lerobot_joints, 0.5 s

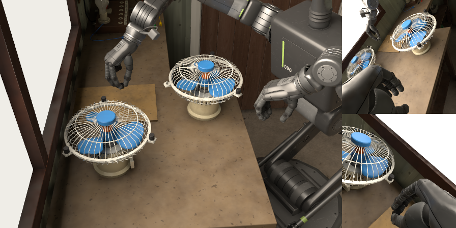R joints 129 44 -113 88 88 -54 51, 645 -215 969, 5 16 -99, 100 -2 5, 6, tips 15 36 124, 24 56 125, 7 58 126, -10 42 56, -22 42 51. L joints 102 64 -51 120 113 -87 -1, 381 197 1032, 0 0 -100, -44 90 0, 25, tips 15 -27 125, 21 -67 125, 5 -66 126, -12 -68 121, -27 -69 109. Torso joints 170. Base. Camera 997 760 1698, -37 -67 -64, -87 48 -1
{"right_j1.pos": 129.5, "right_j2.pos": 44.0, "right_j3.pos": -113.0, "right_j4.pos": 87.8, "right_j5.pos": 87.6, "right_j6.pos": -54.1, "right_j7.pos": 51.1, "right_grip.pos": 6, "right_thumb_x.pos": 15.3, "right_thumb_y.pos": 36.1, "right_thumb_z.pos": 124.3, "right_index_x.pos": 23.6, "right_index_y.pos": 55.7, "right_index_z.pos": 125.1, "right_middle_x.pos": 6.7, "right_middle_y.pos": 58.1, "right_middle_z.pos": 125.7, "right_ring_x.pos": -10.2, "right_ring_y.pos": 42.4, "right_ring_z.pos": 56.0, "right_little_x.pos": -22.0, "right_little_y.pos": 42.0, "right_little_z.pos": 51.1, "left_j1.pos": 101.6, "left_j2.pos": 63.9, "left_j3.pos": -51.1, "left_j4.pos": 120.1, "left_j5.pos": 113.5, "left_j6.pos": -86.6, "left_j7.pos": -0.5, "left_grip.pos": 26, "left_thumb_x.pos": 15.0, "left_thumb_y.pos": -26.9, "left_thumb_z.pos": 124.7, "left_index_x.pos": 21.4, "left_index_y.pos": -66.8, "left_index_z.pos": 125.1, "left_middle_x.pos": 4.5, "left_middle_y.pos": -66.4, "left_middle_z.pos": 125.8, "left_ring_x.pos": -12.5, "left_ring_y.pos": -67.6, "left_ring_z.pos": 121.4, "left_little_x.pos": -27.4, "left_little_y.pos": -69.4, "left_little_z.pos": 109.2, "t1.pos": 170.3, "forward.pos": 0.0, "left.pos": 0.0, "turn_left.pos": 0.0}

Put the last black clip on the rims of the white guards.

{"right_j1.pos": 129.5, "right_j2.pos": 49.9, "right_j3.pos": -98.6, "right_j4.pos": 92.3, "right_j5.pos": 112.4, "right_j6.pos": -62.9, "right_j7.pos": 8.3, "right_grip.pos": 0, "right_thumb_x.pos": 16.2, "right_thumb_y.pos": 49.4, "right_thumb_z.pos": 119.9, "right_index_x.pos": 22.1, "right_index_y.pos": 50.0, "right_index_z.pos": 123.0, "right_middle_x.pos": 6.1, "right_middle_y.pos": 49.6, "right_middle_z.pos": 122.1, "right_ring_x.pos": -10.4, "right_ring_y.pos": 42.6, "right_ring_z.pos": 55.9, "right_little_x.pos": -21.4, "right_little_y.pos": 41.3, "right_little_z.pos": 51.3, "left_j1.pos": 101.6, "left_j2.pos": 63.8, "left_j3.pos": -51.1, "left_j4.pos": 120.1, "left_j5.pos": 113.5, "left_j6.pos": -86.6, "left_j7.pos": -0.5, "left_grip.pos": 26, "left_thumb_x.pos": 14.9, "left_thumb_y.pos": -27.0, "left_thumb_z.pos": 124.7, "left_index_x.pos": 21.4, "left_index_y.pos": -66.9, "left_index_z.pos": 126.0, "left_middle_x.pos": 4.5, "left_middle_y.pos": -66.4, "left_middle_z.pos": 125.8, "left_ring_x.pos": -13.0, "left_ring_y.pos": -67.2, "left_ring_z.pos": 121.4, "left_little_x.pos": -27.7, "left_little_y.pos": -69.4, "left_little_z.pos": 109.0, "t1.pos": 170.4, "forward.pos": 0.0, "left.pos": 0.0, "turn_left.pos": 0.0}
